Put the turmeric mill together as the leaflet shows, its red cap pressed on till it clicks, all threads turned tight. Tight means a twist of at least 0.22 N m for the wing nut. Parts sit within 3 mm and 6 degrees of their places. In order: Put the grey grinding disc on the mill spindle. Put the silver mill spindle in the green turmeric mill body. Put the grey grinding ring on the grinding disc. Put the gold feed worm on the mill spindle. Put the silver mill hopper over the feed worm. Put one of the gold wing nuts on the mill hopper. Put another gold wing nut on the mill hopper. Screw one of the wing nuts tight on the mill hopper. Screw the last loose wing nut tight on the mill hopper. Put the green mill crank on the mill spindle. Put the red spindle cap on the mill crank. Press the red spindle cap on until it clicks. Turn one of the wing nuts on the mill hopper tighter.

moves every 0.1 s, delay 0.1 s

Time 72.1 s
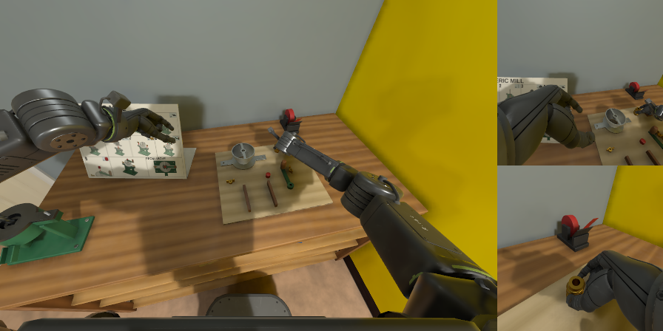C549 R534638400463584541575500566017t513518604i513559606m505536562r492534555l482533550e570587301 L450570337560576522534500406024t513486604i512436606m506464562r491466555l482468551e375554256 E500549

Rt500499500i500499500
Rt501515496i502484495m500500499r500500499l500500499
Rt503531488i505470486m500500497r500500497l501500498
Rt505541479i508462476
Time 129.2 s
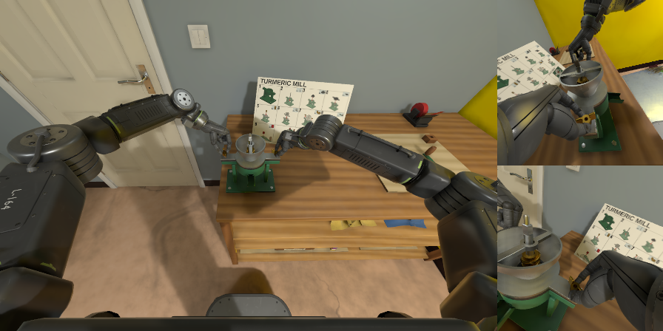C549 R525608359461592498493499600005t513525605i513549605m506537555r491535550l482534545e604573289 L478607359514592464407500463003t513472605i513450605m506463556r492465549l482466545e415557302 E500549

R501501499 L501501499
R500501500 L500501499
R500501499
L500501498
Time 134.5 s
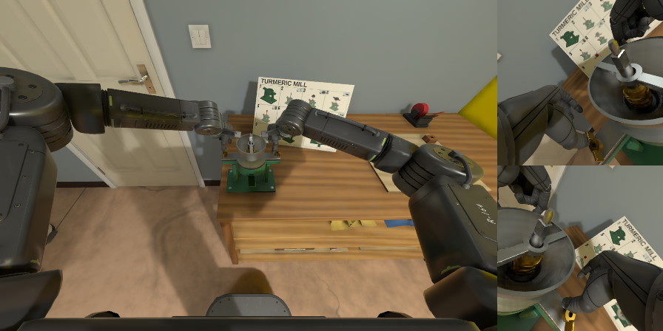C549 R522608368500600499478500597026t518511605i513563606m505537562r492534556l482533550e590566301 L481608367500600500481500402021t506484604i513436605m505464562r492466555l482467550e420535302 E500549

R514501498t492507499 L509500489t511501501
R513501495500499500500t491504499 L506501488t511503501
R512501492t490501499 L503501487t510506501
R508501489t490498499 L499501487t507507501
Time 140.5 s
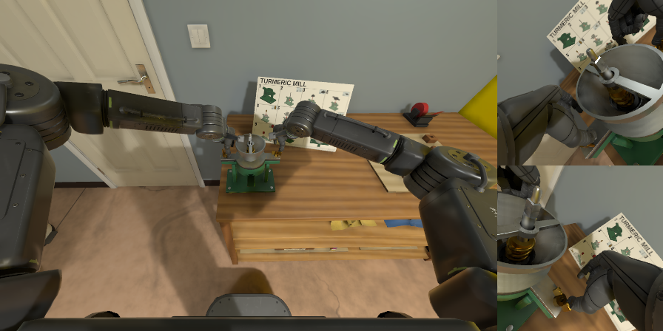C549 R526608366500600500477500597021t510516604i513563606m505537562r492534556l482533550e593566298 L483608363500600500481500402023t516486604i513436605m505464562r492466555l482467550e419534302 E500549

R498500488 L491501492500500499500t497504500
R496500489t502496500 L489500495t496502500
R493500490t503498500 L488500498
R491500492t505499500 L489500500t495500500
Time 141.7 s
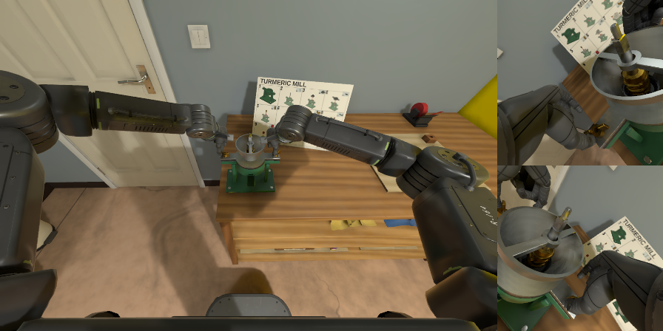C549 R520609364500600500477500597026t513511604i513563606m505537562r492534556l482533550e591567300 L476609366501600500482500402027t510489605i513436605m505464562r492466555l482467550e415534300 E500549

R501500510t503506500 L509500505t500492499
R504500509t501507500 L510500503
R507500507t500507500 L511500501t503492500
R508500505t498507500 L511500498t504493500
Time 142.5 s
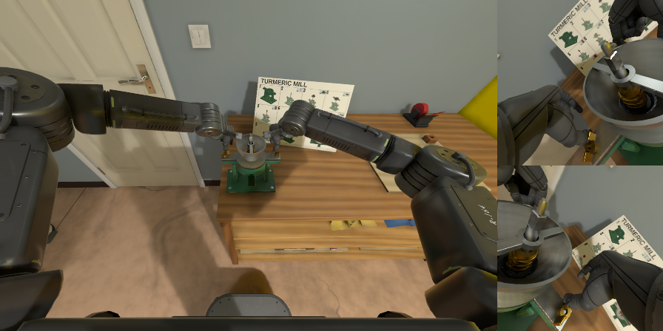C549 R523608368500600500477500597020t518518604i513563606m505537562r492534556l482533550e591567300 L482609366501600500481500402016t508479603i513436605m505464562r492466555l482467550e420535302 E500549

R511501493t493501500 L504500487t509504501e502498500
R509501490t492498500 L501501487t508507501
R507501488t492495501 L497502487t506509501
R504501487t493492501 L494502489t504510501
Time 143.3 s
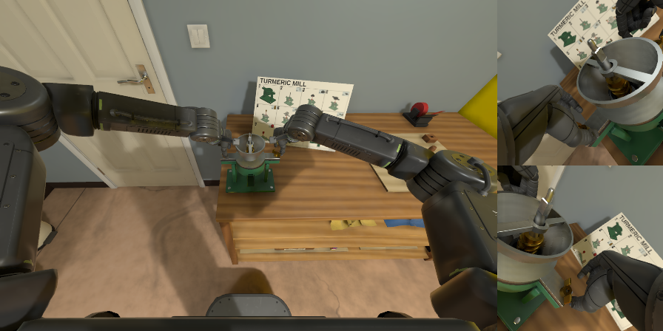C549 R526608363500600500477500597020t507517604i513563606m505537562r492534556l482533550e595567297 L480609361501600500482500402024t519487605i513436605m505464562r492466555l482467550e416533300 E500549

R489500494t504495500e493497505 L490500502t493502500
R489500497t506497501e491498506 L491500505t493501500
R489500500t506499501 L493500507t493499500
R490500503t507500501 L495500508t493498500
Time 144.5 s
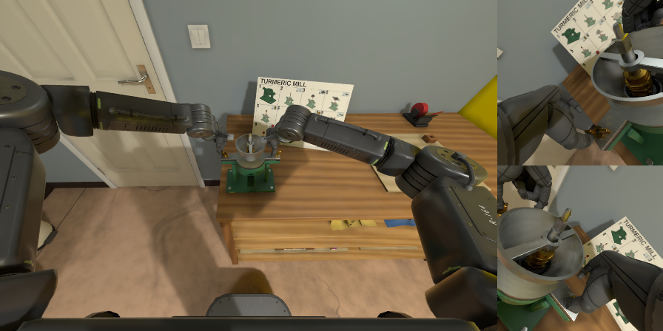C549 R520609364500600500477500597025t515512605i513563606m505537562r492534556l482533550e590567300 L476609366501600500481500402024t509486604i513436605m505464562r492466555l482467550e415535300 E500549

R499500501t500507499 L501500500500501501500t503494500
R499500504 L503500502t503494500
R499500506t499506500 L504501503t503495500
R500500506 L505501503t503496500
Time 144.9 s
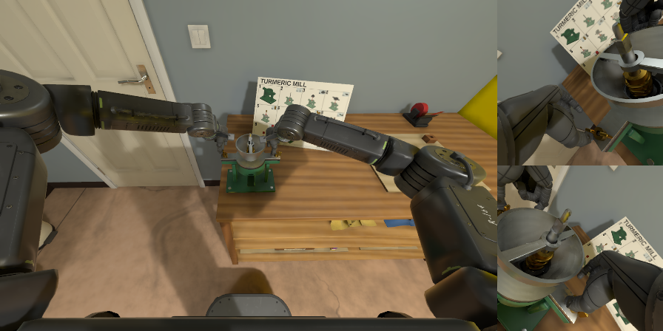C549 R520609365500600500477500597023t515514604i513563606m505537562r492534556l482533550e590567300 L477609367500600500481500402021t510484604i513436605m505464562r492466555l482467550e416535301 E500549

R501500506t499506499 L506500503
R502500505t499506499 L507500502t503496500
R503500505t498505499 L507500501t504496499
R504500504 L507500499t504497499
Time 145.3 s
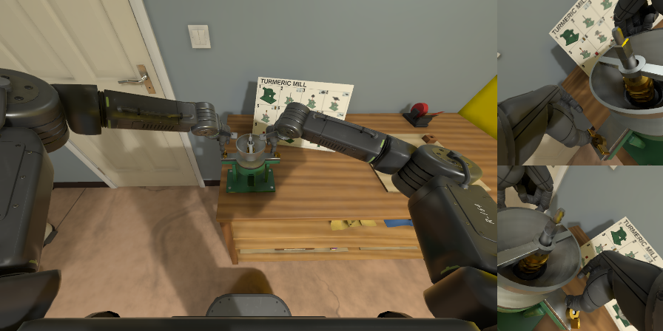C549 R520609367500600500477500597021t515516605i513563606m505537562r492534556l482533550e589567301 L479609368500600500481500402021t511484605i513436605m505464562r492466555l482467550e418535302 E500549

R506500504t497504499 L508500498
R507500503 L508500497t505499500
R508500502t496503499 L508500495e509499503
R508500501 L507500494t505501501
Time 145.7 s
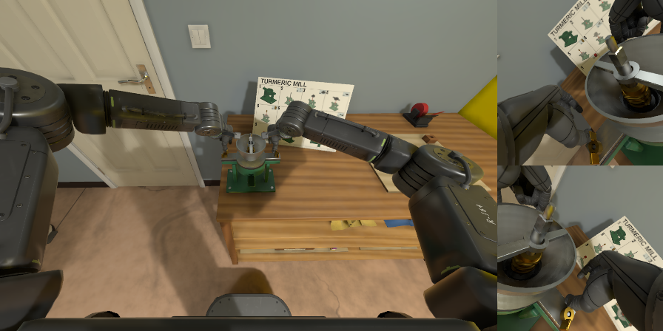C549 R522609368500600500477500597020t515517604i513563606m505537562r492534556l482533550e590567301 L481609368500600500480500402019t511481604i513436605m505464562r492466555l482467550e420535302 E500549

R508500499 L507500493t505502501
R509500498t495501500 L506500492t505504501
R509500497t494499500 L505500491t505505501
R509500496t493498500 L504501491t505506501
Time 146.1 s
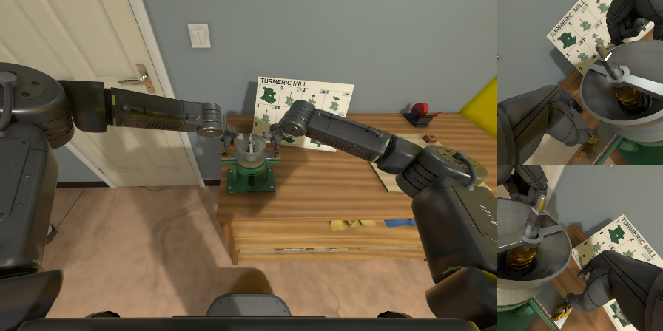C549 R524608368500600500477500597018t515519604i513563606m505537562r492534556l482533550e591567300 L483608366500600500480500402018t512480604i513436605m505464562r492466555l482467550e421534302 E500549

R508500495t493496500 L503501490t504507501
R508501493t492495500 L501501490t504508501
R507501492t492493501 L500501490t503509500
R506501491t492492501 L498501490t502509500
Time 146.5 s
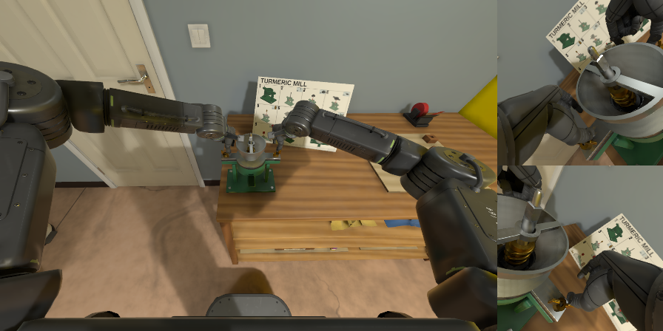C549 R526608367500600500478500597016t514521604i513563606m505537562r492534556l482533550e593566298 L483608364500600500480500402019t516481605i513436605m505464562r492466555l482467550e420533302 E500549

R499500500500500500500t493490501 L501499500t500508500
R498500501t494488500 Lt498508500
Rt496487500 L501499502t497506500
Lt496498500
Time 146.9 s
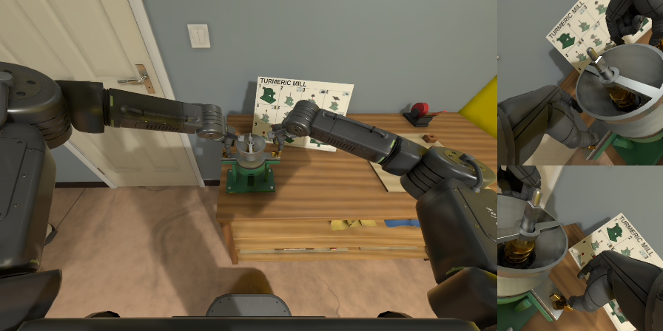C549 R525608368500600500478500597020t508517604i513563606m505537562r492534556l482533550e593566299 L483608364500600500481500402027t516490605i513436605m505464562r492466555l482467550e420533302 E500549

Rt499491500 Lt496495500
Rt500491500 Lt496494500
R500500497t501491500 L499500497
R500498498t502490500 L499500495t498497500
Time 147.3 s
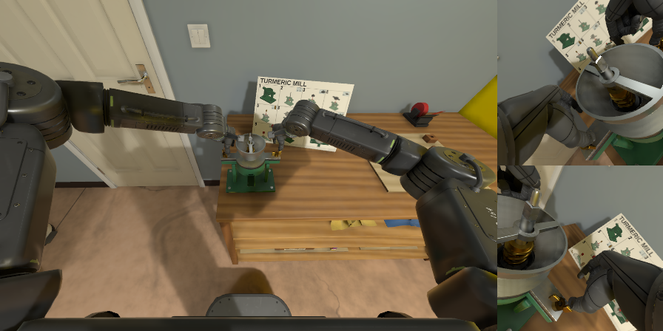C549 R525608368500600500478500597021t509516604i513563606m505537562r492534556l482533550e592566298 L483608364500600500481500402023t513485605i513436605m505464562r492466555l482467550e420533302 E500549

R500497498t502490500 L498500493
R500496498t503491500 L498500492
R499495497 L496500492t499502500
R499494497 L495501492
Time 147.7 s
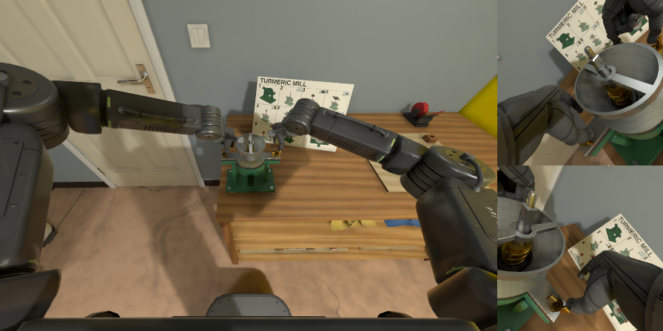C549 R526607368500600500477500597024t511513604i513563606m505537562r492534556l482533550e592566298 L483608362500600500481500402016t513479604i513436605m505464562r492466555l482467550e419533301 E500549

R499493497t502494500 L493501492t498507500
R499493497t502495501 L492501493t497510500
R498493497t502496501 L492500495t496512500
R498494497t501498501 L491500496t495513501
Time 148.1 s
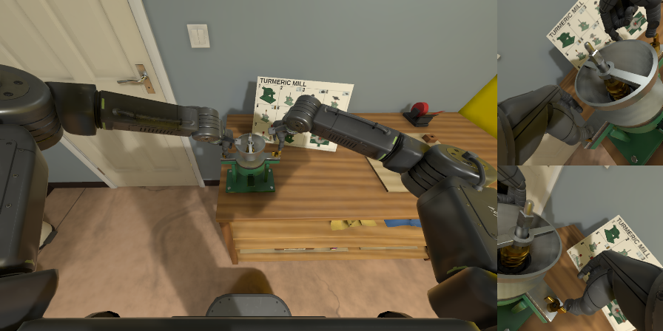C549 R525605368500600500477500597027t513511605i513563606m505537562r492534556l482533550e592565299 L481608361500600500481500402016t516478604i513436605m505464562r492466555l482467550e417533300 E500549

Rt501499500 L491501498t494512500
R499497498t500502500 L490501499t493511500
Rt499505500 L491501500t492509500
Rt499505500 L491500501
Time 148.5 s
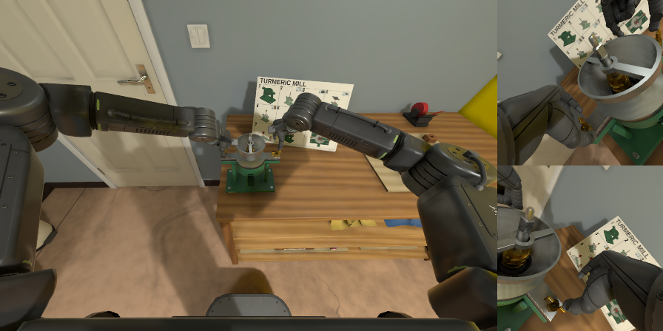C549 R525603368500600500477500597027t514510605i513563606m505537562r492534556l482533550e592565299 L479609361500600500481500402025t516487604i513436605m505464562r492466555l482467550e415533300 E500549

L491500503t490505500
L491500504t489503499
L500500497t488501499
Lt487499499
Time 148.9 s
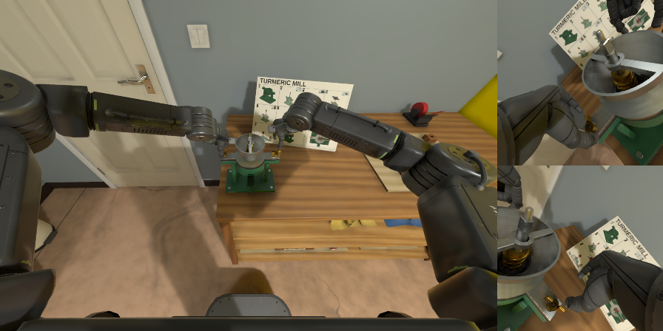C549 R525603368500600500477500597023t513514605i513563606m505537562r492534556l482533550e592565299 L477608362500600500481500402028t517491605i513436605m505464562r492466555l482467550e414534300 E500549

L501500496t487498499
Lt490498499
Lt491497499
Lt491497499
R499500497500498500500 L497496499500499500500t492496499
R499500492500495500500 L498487498500498500500t492496499
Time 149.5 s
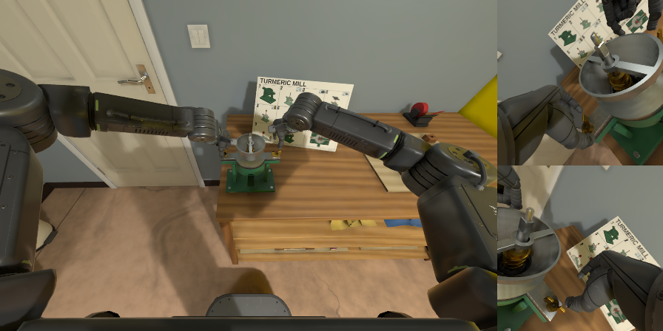C549 R525603368500600500477500597023t513514605i513563606m505537562r492534556l482533550e592565299 L479608361500600500481500402026t512488605i513436605m505464562r492466555l482467550e414534300 E500549

R498499486500490500500 L499481496500495500500t492496499
R498499481500486500500 L499484494501489500500t492495499
R497499479500485500500 L498491492500485500500t494494499
R498500481500486500500 L499497492500485500500t503498500e509496503
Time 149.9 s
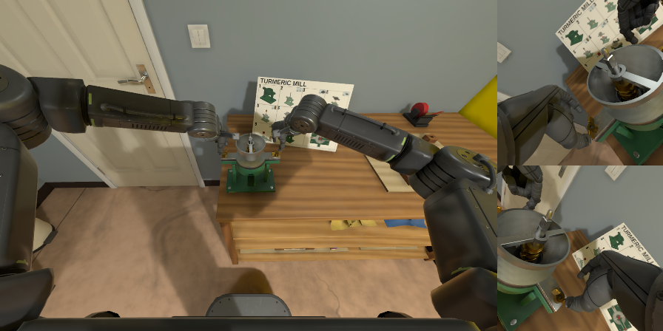C549 R525603363500600500465500594023t513514605i513563606m505537562r492534556l482533550e595565298 L479603360500600500490500401022t505485604i513436605m505464562r492466555l482467550e415531299 E500549

R498500485500483500500 L499501494500488500500t507501501
R499500491499470499500 L500506496t507502501
R499500495499457500500 L500511497
R500499499500450500500 L500513498t502501500
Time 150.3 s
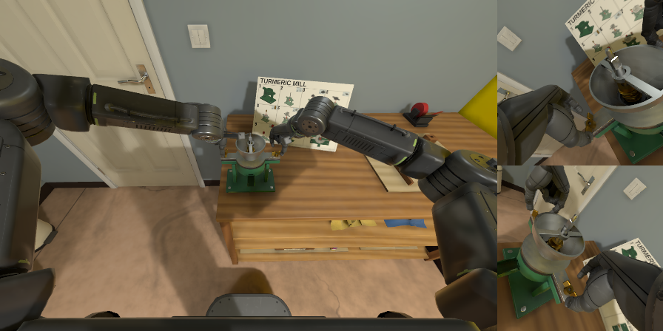C549 R524603359501600500440501580023t513514605i513563606m505537562r492534556l482533550e598565295 L479604358500600500503500400022t511485605i513436605m505464562r492466555l482467550e417530300 E500549

R500499500500448501500 L499512499t501500500
R500499499501447501500
R499499498500446501500e471501518
R499500498500446500500e465489522 L500501498
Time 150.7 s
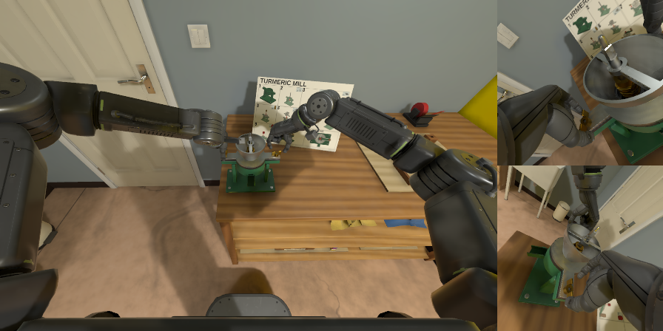C549 R525603359500600500404501528023t513514605i513563606m505537562r492534556l482533550e596566297 L478608358500600500503500400022t512485605i513436605m505464562r492466555l482467550e417532301 E500549

R499499498501451500500e464479523
R499498498503462501500e470480519
R500498498506472502500e481484511
R501499497508478503500e489488506
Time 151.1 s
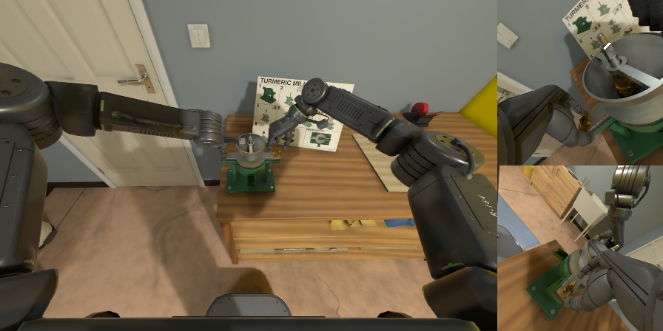C549 R525603359499600501404500473023t513514605i513563606m505537562r492534556l482533550e586561303 L479608358500600500503500400022t512485605i513436605m505464562r492466555l482467550e417532301 E500549

R501500497510479503500e493488503
R501500497510480504500e493490504
R501500498510480505500e493489504
R501500498509480506500e493489503
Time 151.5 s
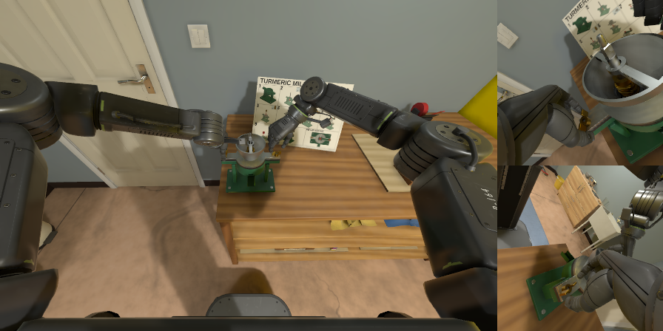C549 R525603359493599512414500449023t513514605i513563606m505537562r492534556l482533550e585556304 L479608358500600500503500400022t512485605i513436605m505464562r492466555l482467550e417533301 E500549

R501500497509481506500
R502500497508482506500e492498504 Le503502502
R502502497506484506500
R501506498
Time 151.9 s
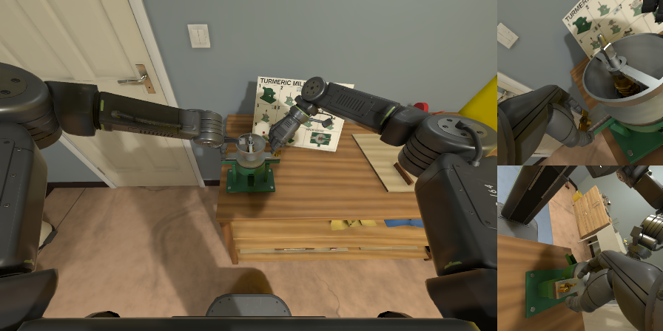C549 R525603359481596519428500430023t513514605i513563606m505537562r492534556l482533550e585553304 L479608358500600500503500400022t512485605i513436605m505464562r492466555l482467550e417532301 E500549

R500511498
R500513498
R500513498501500500500t500506500i500495500 Lt500495500i499504500
R500510498501499500500 L500502499500499500500t500494500
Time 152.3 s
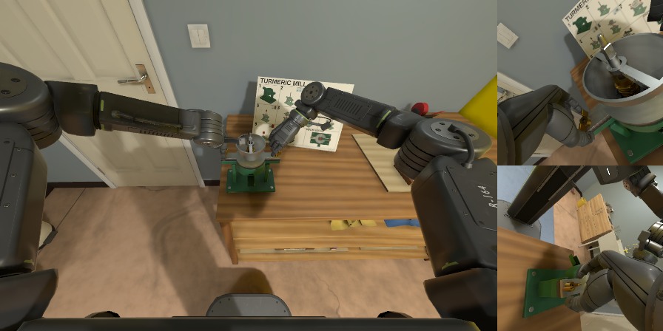C549 R525607359478595520433500426023t513514605i513563606m505537562r492534556l482533550e584555304 L479608358500600500503500400022t512485605i513436605m505464562r492466555l482467550e417532301 E500549

R500507498t500506500i500494500 L500503499i500505500
Rt500506500i500494500 L499503499t500495500i500505500
R500501498500501499500t500506500i500494500 L499502499500501500500t500495500i500505500
R500500498500502499500t500506499i500493499 Lt500495500i500505500
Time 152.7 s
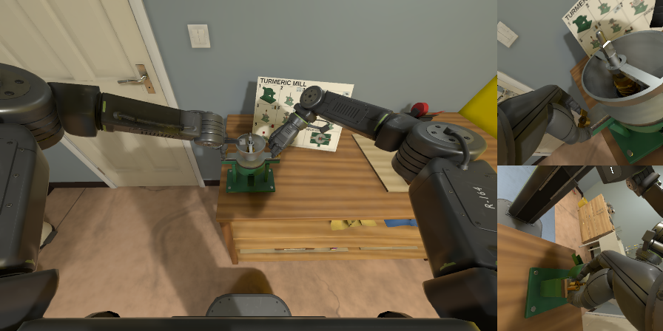C549 R525609359477595520434500425013t513522605i513558606m505537562r492534556l482533550e584556305 L478609358500600500504500400013t512478605i513442605m505464562r492466555l482467550e418533301 E500549

R500501499499502499500t500502499i501492499 L500500499500502500500t500495500i500505500
R500501499499502499500i501492499 L500500499500502500500t500495500i500506500
R499502499498504499500i501493500 L500500499500504500500t500495500i500506500
R499501500497509497500i501492499 L500500499500510500500t500497499i500504499
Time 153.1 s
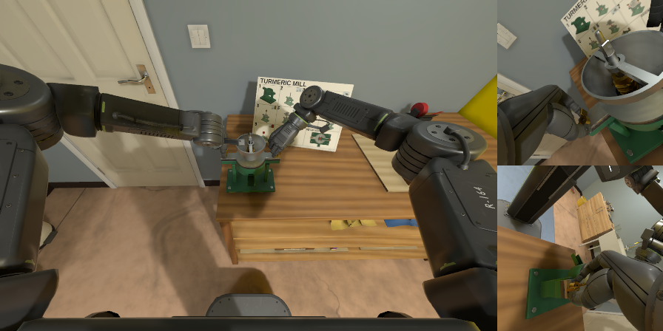C549 R525609359479596520432500427009t513524604i513555606m505537562r492534556l482533550e584556305 L479609358500600500501500400006t513473605i513446606m505464562r492466555l482467550e417533301 E500549

R499501500495514495500t500499500i501491499e494496504 L500500499500516500500t501489496i502512496m500500499r500500499l500500499
R499501501493517493500i501490499 L500501499500520500500t502480492i504520492m500500497r500500497l501500498e491501496
R499501500492519493500t500503499i500494498 L500500499500522500500t502476489i505524489
R499501501492520494500t502513497i502486495m500500499r500500498l500500499 L500500499500523500500t501476490m500500497l501500498
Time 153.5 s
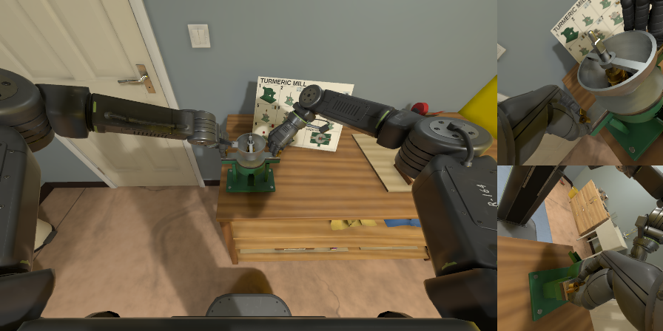C549 R525608359488598515421500439008t512523604i514550607m505537562r492534556l482533550e584554305 L479609358500600500482500402004t515472605i513446606m505463561r492466554l482467548e415533300 E500549

R500501501491521495500t503521493i503479489m500500497l500500498 L501500499500524500500m500500497r500500498l500500498
R500501501491521495500t504525491i504475487r500500497 L501500499500524500500r500500498e491510498
R500501501491521496500i503475487m500500497l501500498 L502500498500524499500m500500497r500500498l500500498
R501500501493521497500t507522492i503476488m501500497r500500498l501501498 L503500497500524499500
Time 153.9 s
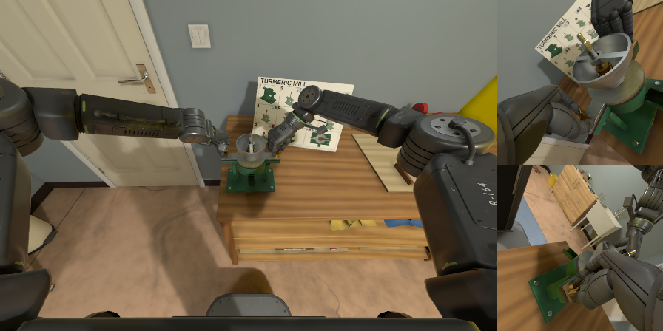C549 R525609359497600506408500460003t508526603i515548606m505537559r492534553l482533548e584553305 L478609358500600500455500411002t521470604i512446606m505463557r492467551l482467546e411534298 E500549

R501500501495521498500t509522492r500500498 L503500497500524499500m500500497r500500498l500499498
R501500501498523499500m500500497r500500498l500500498 L504500497500524500500
R501500501500523500500e510494495 L503500497500522500500e500509502
R502500502501522500500t515521493m500500498r500500498l500500498 L503500496499515499500t492481492m500499498r499499499l500499499
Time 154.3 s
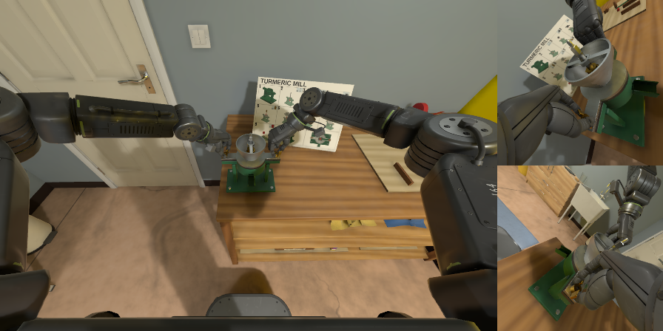C549 R524609358500600499401500484001t502528602i515547605m505537556r492534551l482533546e587552304 L478609359499600501432500426001t525468603i512445606m505463554r492467549l482467544e408536297 E500549

R502500502501518500500t517522493i503477489m500500498r500500498
hold
Rt519522492m500501498r500501498l500501499 Lr500499499l500499499
Rt520523492i503476488 L504500495499502500500
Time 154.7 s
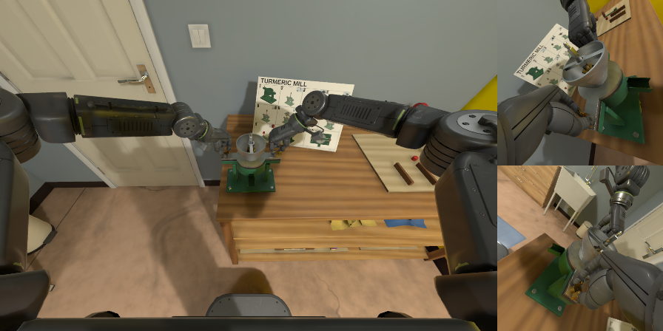C549 R524609358500600499400500501001t501528602i516547606m505537554r492534549l482534544e591549302 L478609359500600501427501432001t527467603i512444606m505462553r491466548l482466543e408537297 E500549

hold
Rt521524491r500501499l500501499
R502500502502506501500
R502500502502513501500 Lr500499499
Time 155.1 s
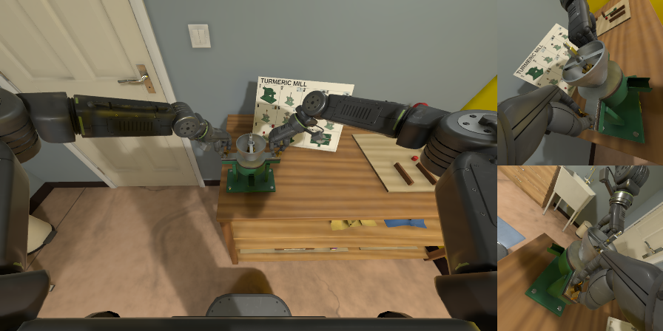C549 R524609358500600499400500502001t501528602i516546606m505538553r492535548l482535543e591549301 L478609359500600501427501432001t527467603i512444606m505462553r492465548l482465543e408537297 E500549

R502500502503520501500t522524491i503476488r499501499
R503500502502524501500
R503500502502523501500e504486496
R503500502502516500500
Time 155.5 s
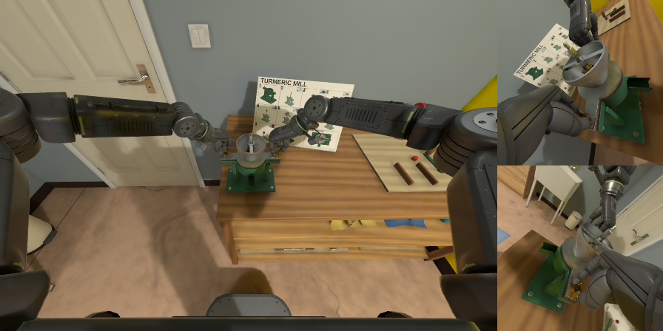C549 R524609358500600500402500522001t501528602i516546606m505538553r491536547l482535543e594547300 L478609359500600501427501432001t527467603i512444606m505462553r492464547l482465543e408537297 E500549

R503500502502510500500
hold
hold
hold
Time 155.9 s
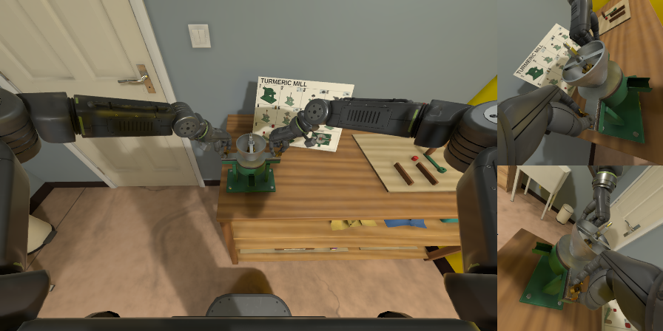C549 R524609358500600500405500531001t501528602i516546606m505538553r491536547l482535543e594543299 L478609359500600501427501432001t527467603i512444606m505462553r492464547l482465543e408537297 E500549

R501500501501495500500t514515496i500483493 L502500497499495500500t492485493i505525490
R500500500501488500500t503503500i500497499 L500500498498488500500t490495498i503515495m500500503r500500502l500500502e503500502
R499499499501483500500t499499500i499501500 L500499498498483500500t488510502i501500499m500502505r500501503l501502504e503501502
R499499497501482500500t498499499i498502499 L499499498499481500500t488516502i500492500m500500506r500502507l500501505e501505502
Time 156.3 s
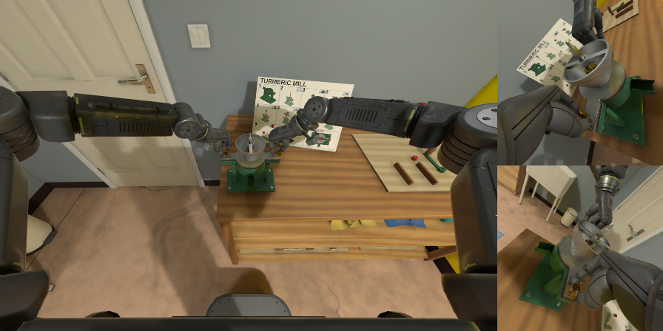C549 R524609359500600500402499522002t503527603i518547606m505538553r491536547l482535543e593545299 L477609359500600500433500426003t525470603i512445606m505463554r492464548l482465543e408536297 E500549

R499498498501482500500t498498499i499501499 L499498499500481500500t487517501i500490500m500500504r500501504l500501503
R499496499500483500500t500497500i500502500 L498496499500482500500t488516500i500489500m500500503
R499491499500487499500t503493501i499509500m500499503r500499502l500499502 L498492499500487500500t488512499m500500502r500500502l500500501
R499486498500492499500t507488502i499517499m500500505r500499503l500499503 L500487498500492500500t495504499i500499500m500500504
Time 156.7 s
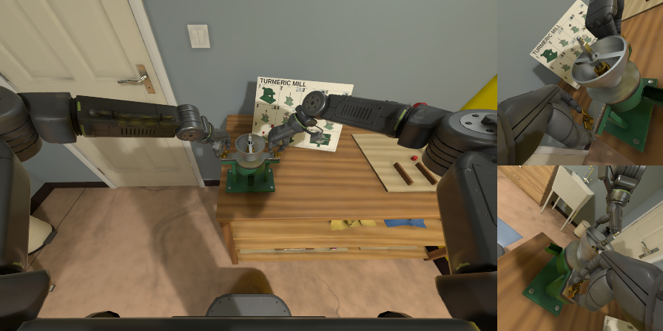C549 R524608359499600501400499500006t501525602i516550606m505538553r491536547l482535543e591548301 L477608359500600499452499412025t512487604i513435605m505463559r492466553l482466547e408536297 E500549

R500482498t509490502i497516499m500500505r500498506l501498505 L500482498t501498500i500502500m500500503l500500501
R500481498500502500500t507495501i497508499m500500505l500499503 L500479498t504496501r500500502l500500501
R500486498500518500500t505499500i499503500m500499504r500500503l500500503 L498474497500499499500t503496501
R499492499500536500500t503500500i499500500m500499504r500500502l500500501e512478490 L495472495500497496500l501501502e494489492
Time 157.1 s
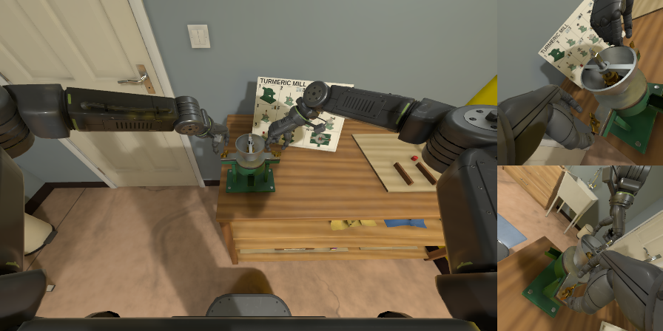C549 R523602359500600501400500498023t510515604i513564605m505537559r491534553l482533547e590547301 L477601359500600499456499410024t512487604i513436605m505463562r492466555l481466549e408533296 E500549

R499497498500548501500l500500501e511466487 L489473491499492492500
R500498498501551501500r500500502l500500501 L483477487499488489500
R500499497500548502500i499500500e493460493 L479481485499486487500
R500497497500542502500r500500501l501500501e490470496 L477482484499485486500
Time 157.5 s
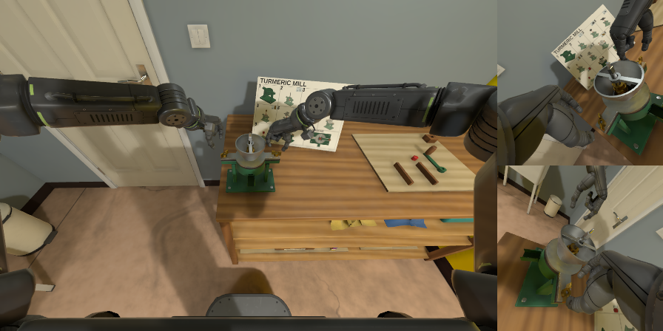C549 R524601359501600501414500552023t512515604i513564605m505536562r491534554l481533549e594535297 L473592356510599499466503406023t512485605i513436605m505463562r492466556l482467550e402530291 E500549

R500488496500530503500e497485496 L477483484499484486500
R503478495500518504500e507497494 L478483484499484486500
R509476492499514507500e518506490 L478482484499484486500
R514479488498515510500l500499501e524510486 L479482483499485486500
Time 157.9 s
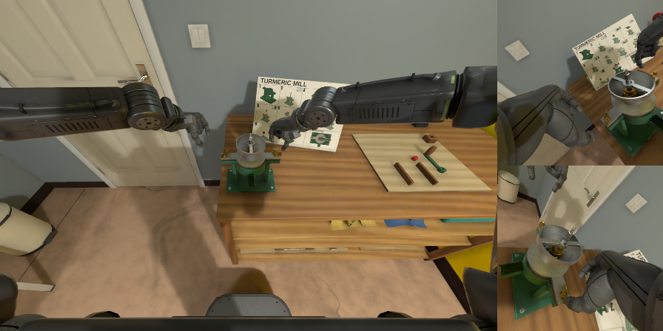C549 R524596358497600501437497578023t512515604i512564605m505536562r491534555l482533549e594526294 L466586351528596502486506401023t512485605i513436605m505463562r492466556l482467550e392531281 E500549

R516483486497517512500 L478482483499485486500
R517484485498518513500 L478483483498485486500
R517485485498518513500 L478483484498485485500
R517485485498518513500 L479483484499484485500
